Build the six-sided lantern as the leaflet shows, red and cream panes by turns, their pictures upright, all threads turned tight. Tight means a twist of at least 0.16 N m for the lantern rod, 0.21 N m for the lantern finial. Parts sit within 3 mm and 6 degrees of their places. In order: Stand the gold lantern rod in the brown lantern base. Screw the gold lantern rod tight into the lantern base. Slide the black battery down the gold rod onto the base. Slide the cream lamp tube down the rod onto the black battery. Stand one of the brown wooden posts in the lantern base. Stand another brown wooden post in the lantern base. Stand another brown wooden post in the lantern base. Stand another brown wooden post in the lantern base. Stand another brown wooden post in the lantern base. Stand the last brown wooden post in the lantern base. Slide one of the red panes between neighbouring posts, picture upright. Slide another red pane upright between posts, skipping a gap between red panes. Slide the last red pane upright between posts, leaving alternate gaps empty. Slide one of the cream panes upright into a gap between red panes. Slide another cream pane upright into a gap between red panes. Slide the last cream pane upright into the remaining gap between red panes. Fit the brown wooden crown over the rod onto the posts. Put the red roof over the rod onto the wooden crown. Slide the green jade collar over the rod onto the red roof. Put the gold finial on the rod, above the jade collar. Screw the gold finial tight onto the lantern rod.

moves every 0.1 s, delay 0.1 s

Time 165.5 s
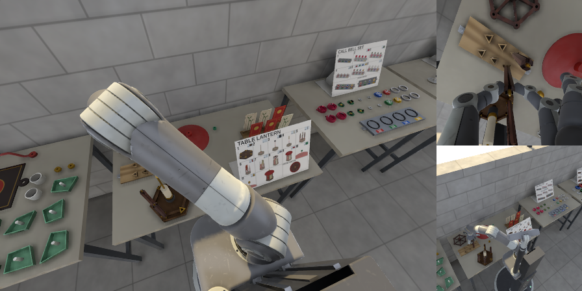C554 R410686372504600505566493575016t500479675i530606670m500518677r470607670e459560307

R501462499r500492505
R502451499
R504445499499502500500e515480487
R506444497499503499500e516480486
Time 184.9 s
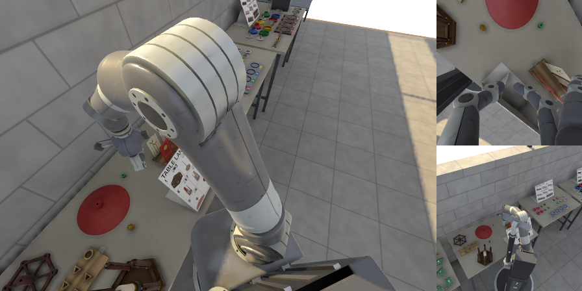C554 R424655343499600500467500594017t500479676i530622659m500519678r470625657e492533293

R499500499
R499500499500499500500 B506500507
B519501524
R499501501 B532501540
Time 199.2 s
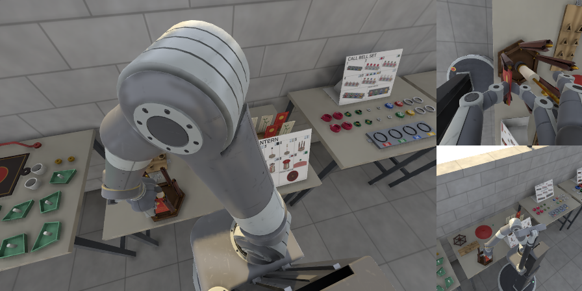C554 R435682310497599515475485596000t500489675i530596676m500509677r470595676e494531288

R501510500t500506498m500489496
R500506500t500499500i500501500m500501500
R500503500t500498500i500501500m500502500
Rt500497500m500502500
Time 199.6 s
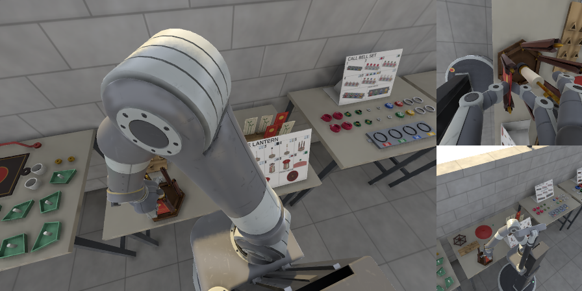C554 R435685311496599515476484596000t500488675i530596676m500511678r470595676e489533289

Rt500496499m500503499
Rt500493500i500514492m500506499r500514493
Ri500517490m500505500r500520489
R500498500t500496501i500516490r500520488
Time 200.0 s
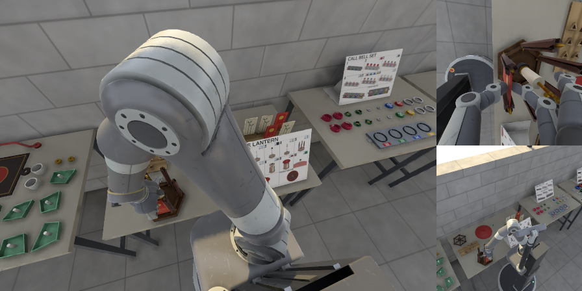C554 R435686311496599515475484596008t500483675i530602673m500515677r470602673e489533289

R500488500i500515490r500515489
R501475501t500498501i500511492m500502501r500511491
R503460503i500510492
R505450505m500502500
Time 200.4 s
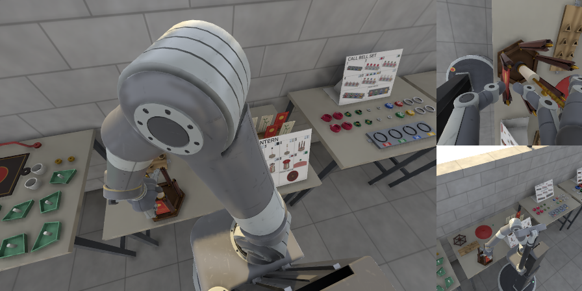C554 R436678311496599515475484596014t500480676i530620661m500517678r470621660e494531287

R510446511r500502498
R516448518
R524456526r500501499
R530465532
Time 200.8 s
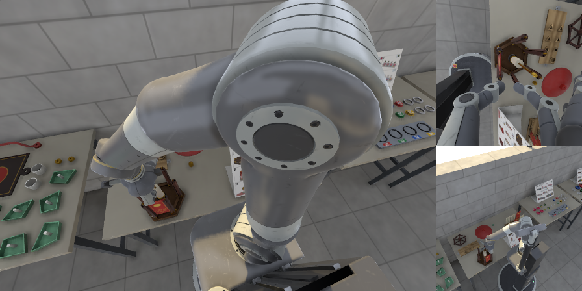C554 R441655317495599516475484596016t500480676i530624657m500519678r470624657e515525281

R535476538
R538486542
R540496544
R541502544
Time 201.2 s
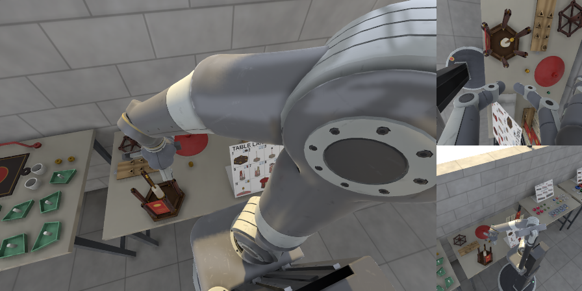C554 R456646334495599515475484596016t500479676i530624657m500519678r470624657e527524276

R541506544500500499500
R541509543
R541510542500501499500
R542510541
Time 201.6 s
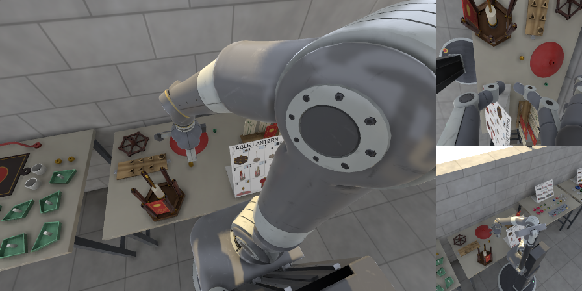C554 R475649353496599514475486596016t500479676i530624657m500519678r470624657e527524278

R543511540500500499500
R544511539
R545510538
R546510536
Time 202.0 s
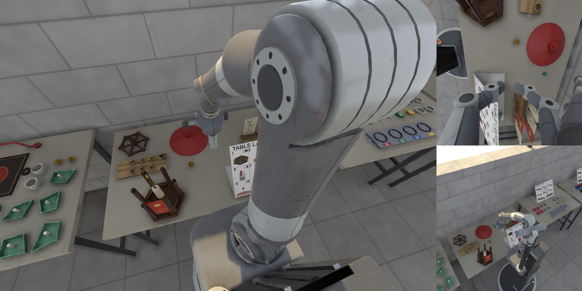C554 R494653371496599513475487596016t500479676i530624657m500519678r470624657e523525287

R547510535
R548510534
R549510533500500499500
R549510532
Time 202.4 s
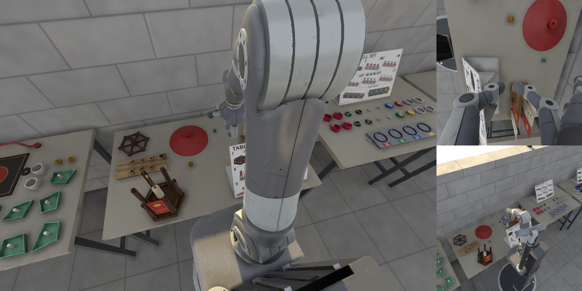C554 R515658387496599513475487596016t500479676i530624657m500519678r470624657e519527299

R549510531
R550510529e503513534
R551510528e506515534
R551510528
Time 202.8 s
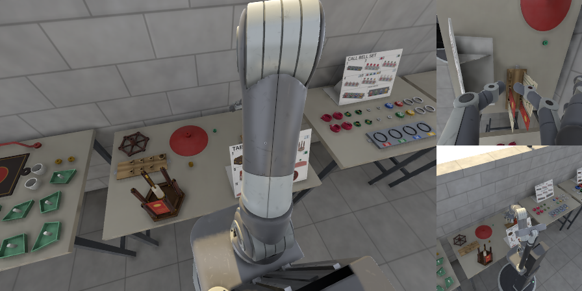C554 R537663401497599512475488596016t500479676i530624657m500519678r470624657e520533315

R552510528500500500500
R552511527
R550513527
R548516526
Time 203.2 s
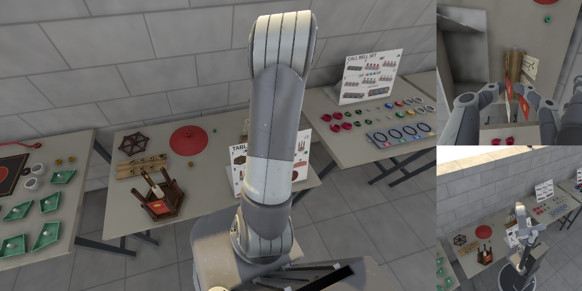C554 R560668413496599511475488596016t500479676i530624657m500519678r470624657e527541330

R541521522
R530524517
R517522510501501499500
R507518504
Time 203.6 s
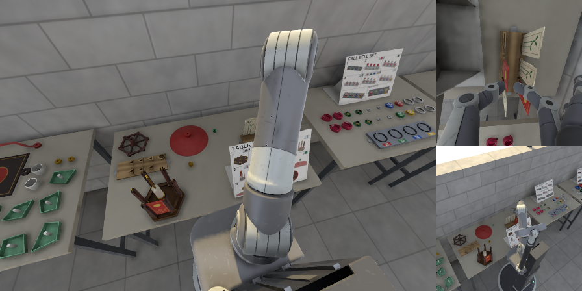C554 R577677422496599511475489596016t500479676i530624657m500519678r470624657e536553343

R501511501
R499506500
hold
R499501499
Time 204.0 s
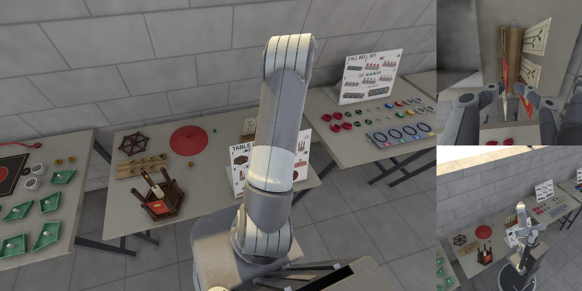C554 R578682423497599512475488596016t500479676i530624657m500519678r470624657e538556346

hold
R500500500
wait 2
R500510500
R500519500
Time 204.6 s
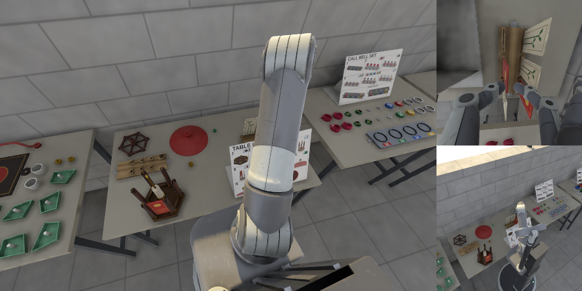C554 R578682423497599512475488596016t500479676i530624657m500519678r470624657e538556346

R500520500
R500515500t500504500m500496500
R500510499t500505500m500495500
R500506500500500500500t500505500
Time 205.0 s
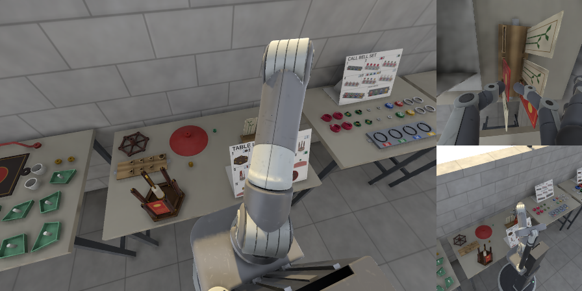C554 R578690423497599512475488596015t500480676i530624657m500518678r470624657e539559349

Rt500505500m500495500
Rt500505500m500495500
Rt500505500m500495500
Rt500505500m500495500
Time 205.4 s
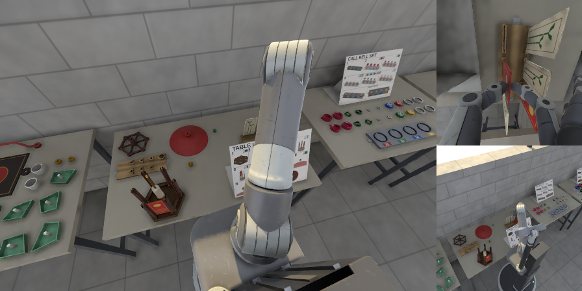C554 R578691423497599511475488596003t500486676i530624657m500512678r470624657e540560350

Rt500504498m500494497
Rt500513493i500495505m500479489r500495504
R500498500t500521488i500493506m500466480r500493506
R500488500t500524486i500493506m500463477r500492506
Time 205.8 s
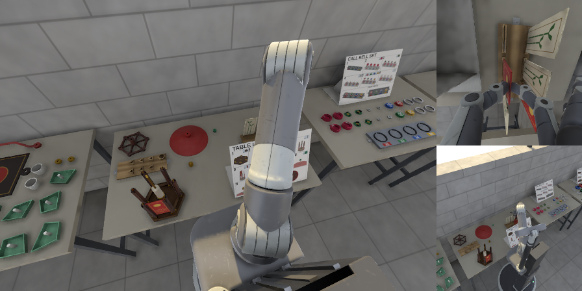C554 R578691423497599511475488596000t500489675i530623659m500510677r470622659e540560350

R499476499i500490508r500492506
R496466498500498500500i500494505r500492506
R491461497499496500500t500523488i500495503r500492505
R480461493499492500500i500497502r500492505
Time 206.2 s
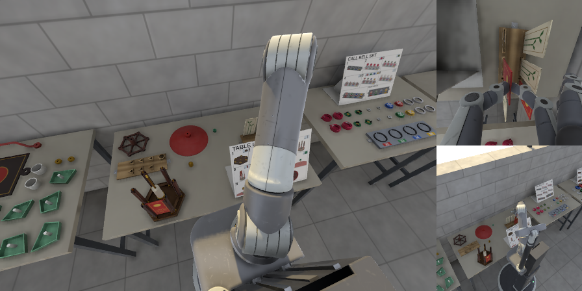C554 R576680423497599512473488596000t500490675i530611668m500509677r470613666e538555346

R468465488500487500500i500496502r500492505
R457471484500483500500i500495503r500492505e482476473
R450476482499480500500r500492504
R447481481499479500500i500495503r500492504
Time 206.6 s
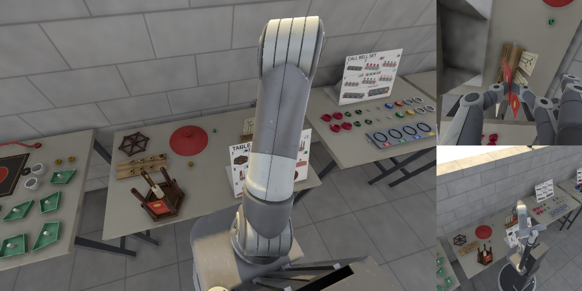C554 R561665417495599511453487588000t500490675i530606671m500509677r470603672e532544335

R446484480499478500500i500496502r500493504
R446485479499478500500
R446486478499478500500i500497501
R447486477499478500500i500497501
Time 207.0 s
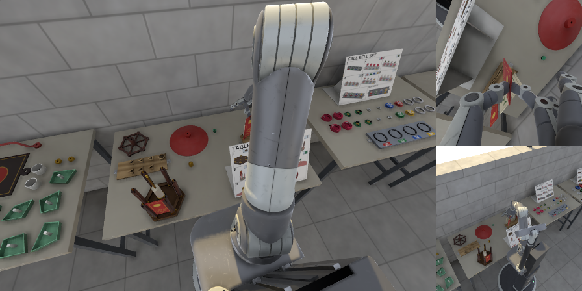C554 R537658408492599509427488567000t500490675i530601674m500509677r470595676e526536322

R448485476499478501500i500496501
R449485475499479501500i500496502
R449485475499478500500
R449485473499478500500
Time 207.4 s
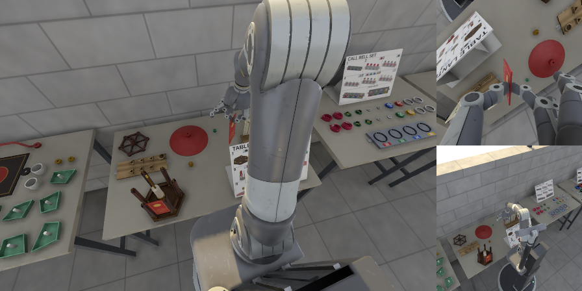C554 R514651396490599505409488539000t500490675i530596676m500509677r470595677e523531310

R450485472499478500500
R451485470499478501500
R452485469499478501500
R454485468499479500500
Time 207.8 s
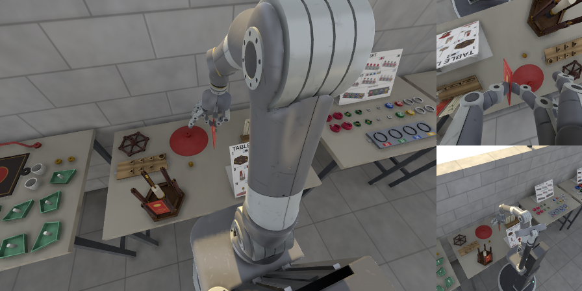C554 R492645383489599501401488506000t500490675i530595676m500509677r470595677e521528300

R454485466499479500500
R456485464499478501500
R457486463499478501500
R457485463500479500500
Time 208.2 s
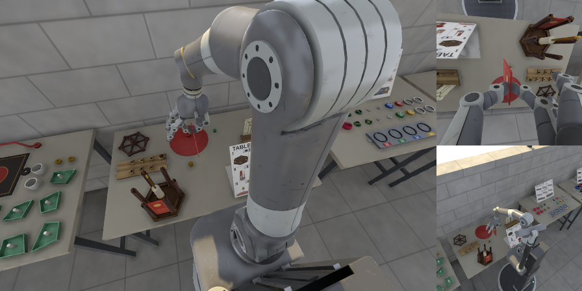C554 R472638367489599497405489472000t500490675i530595676m500509677r470595677e521526291

R457486463500479500500
R457489463499479500500
R459493464499480501500
R466501471499483501500
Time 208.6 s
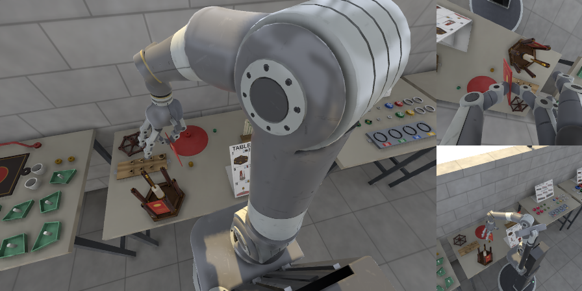C554 R453632350491599494419489443000t500490675i530595676m500509677r470595677e520525286

R475508479499488500500
R486514488499493500500
R494515495500497501500
R499511498500499501500
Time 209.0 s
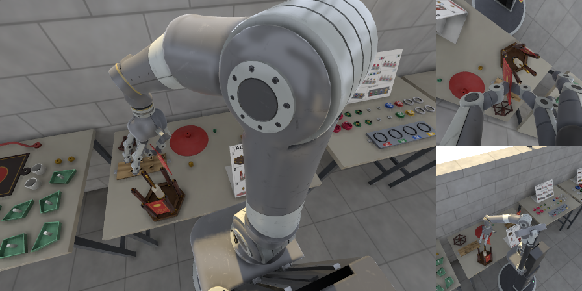C554 R444637342493599492429489430000t500490675i530595676m500509677r470595677e517526288

R500506500
R500503500
hold
R501500500
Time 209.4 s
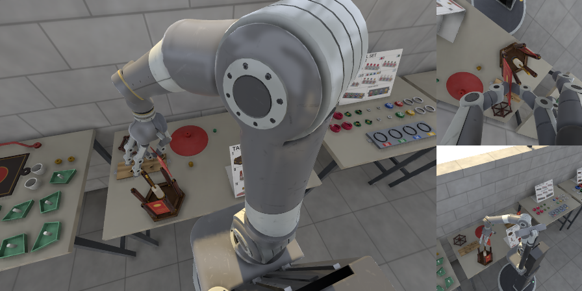C554 R443639342492599492429488430000t500490675i530595676m500509677r470595677e516526289

hold
hold
hold
R501503501499500502500
R501507502497500503500
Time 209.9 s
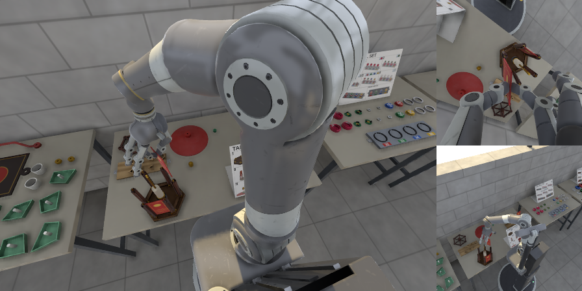C554 R443639342492599492429488430000t500490675i530595676m500509677r470595677e516526289

R501510501
R501511500
R500511499
R500510500
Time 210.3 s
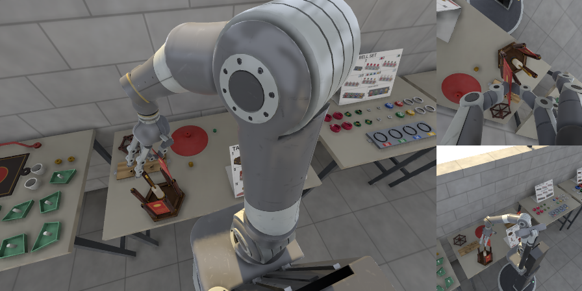C554 R444643342489599489430485430000t500490675i530595676m500509677r470595677e515526291

R500508500
R500505500
hold
hold
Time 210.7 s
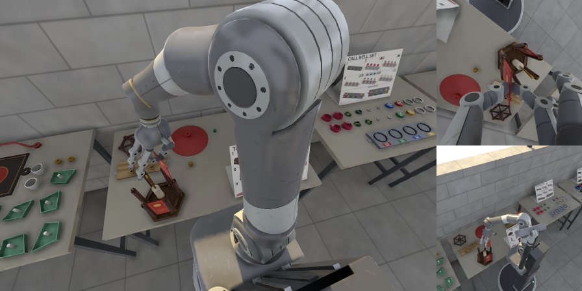C554 R444647342489599489430485431000t500490675i530595676m500509677r470595677e514527293

hold
R501511500
R500523500
R500534500
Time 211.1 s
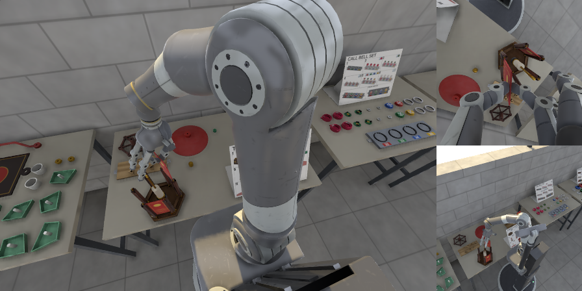C554 R444651342489599489430485430000t500490675i530595676m500509677r470595677e513527294

R500540500
R500543500
R501544500
R501541500e482512520
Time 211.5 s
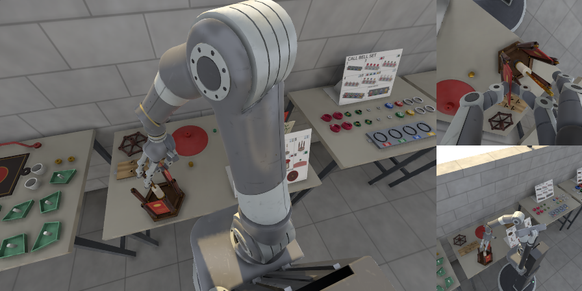C554 R444669342490599489430485430000t500490675i530595676m500509677r470595677e507531304

R500536500
R500527499
R501518500t500517491i500499500m500471484
R501510500t500506498i500499500m500490496
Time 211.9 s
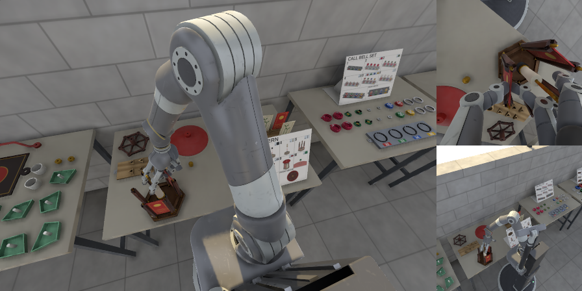C554 R444683342490599489430485431000t500490675i530595676m500509677r470595677e499536312

R500505500t500499500i500501500m500501500
R500502500t500498500i500501500m500502500
Rt500497500m500502500
Rt500496500m500503500
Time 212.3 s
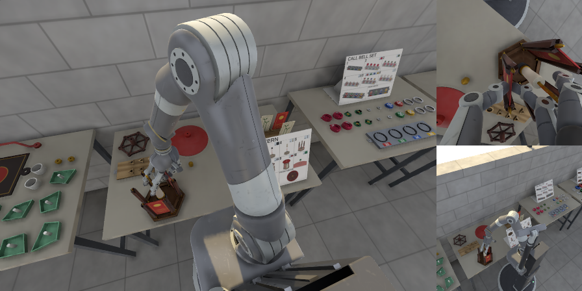C554 R444685342489599489430485430001t500488675i530596676m500512678r470595677e498537314

Rt500493500i500514492m500505500r500515492
R500500500i500521488r500517491
Ri500521487r500517490
R500498500i500514490r500514490
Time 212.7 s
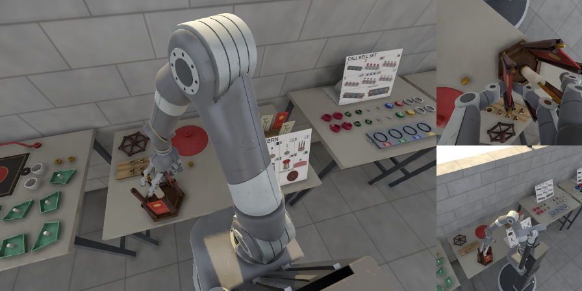C554 R444685342489599489430485430011t500482675i530611668m500516678r470609670e498537314

R500488500i500509493r500511492
R501476500500501500500t500498500m500502500r500510491
R506463503500502500500t500498501i500505496
R511455507500504500500i500503497r500504496
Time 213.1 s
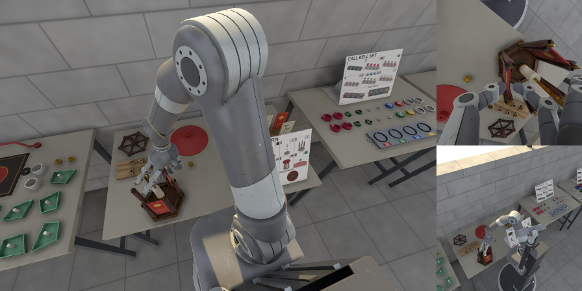C554 R444678342489599489429485431014t500480675i530622660m500518678r470620661e501535311

R519455513500507500500i500502498
R528461519500511499500i500502498r500505496
R537470525499514499500i500504496r500505496
R543478530499517499500r500505496
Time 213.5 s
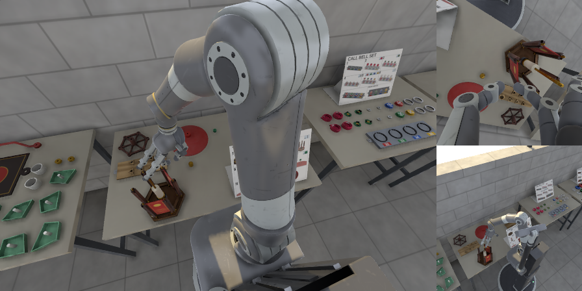C554 R454659349488599492421485441017t500479676i530622660m500519678r470622660e512528299

R547487532500518499500r500502498
R548494532500519499500
R549500532500519499500
R549503533500519499500
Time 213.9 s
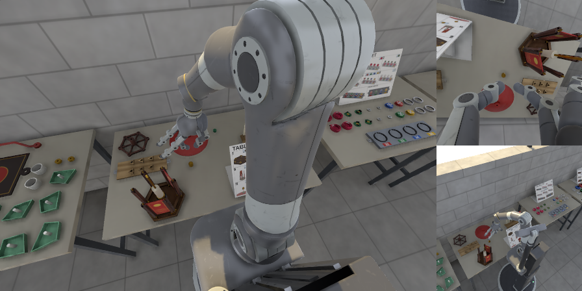C554 R475654363486599495407485466017t500479676i530622659m500519678r470624657e519527296

R548505533500519499500
R548506532500518499500
R548507532500518499500
R548507532501519499500
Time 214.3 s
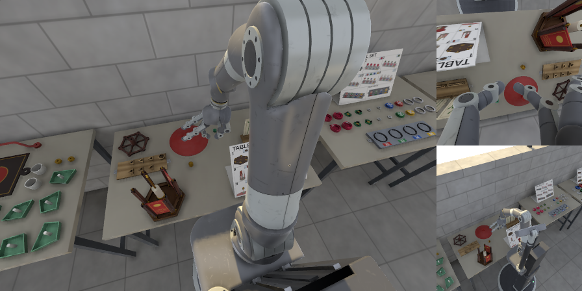C554 R496657378485599498401485494017t500479676i530622659m500519678r470625657e521528301

R548506532501519499500
R548506532501519499500
R547507532500518499500
R547507532500518499500
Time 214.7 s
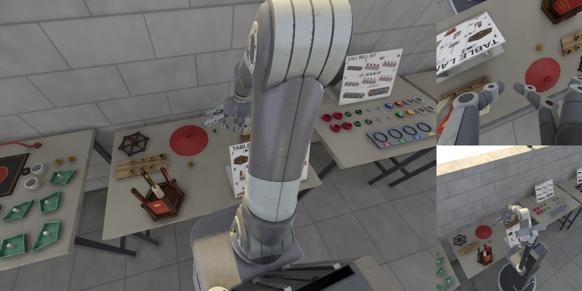C554 R518660393486599503404486523017t500479676i530622659m500519678r470625657e524531311

R548506532501519499500e504512526
R548506532501519499500
R547506532501518499500
R548507532501518499500
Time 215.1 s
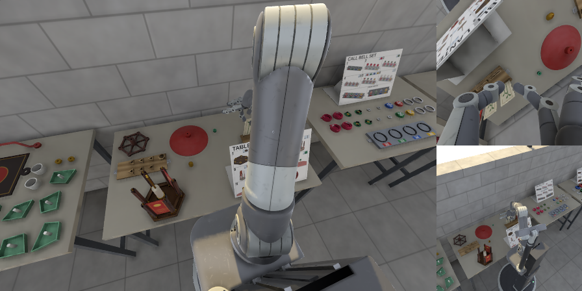C554 R539663408488599506414487550017t500479676i530622659m500519678r470625657e527537323

R548506532501519500500
R547506532500519500500
R547507532500518499500
R547507533501518499500
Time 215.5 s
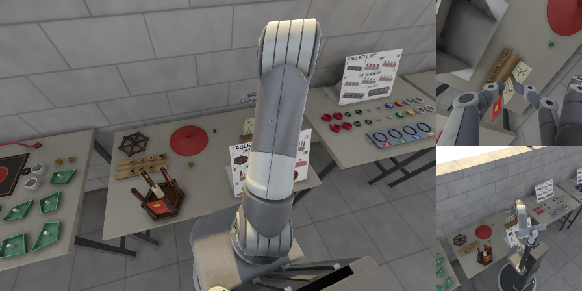C554 R561665422491599508432488573017t500479676i530622659m500519678r470625657e532546336

R548506533501519499500
R547507532501519499500
R546510532501518499500
R544513531501517500500
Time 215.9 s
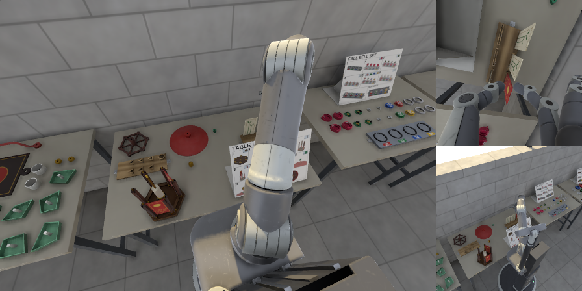C554 R582669437495599510456489589017t500479676i530622659m500519678r470625657e540559349

R537518525501514500500
R527523519501511500500
R515521512501507499500
R506516505e500512506
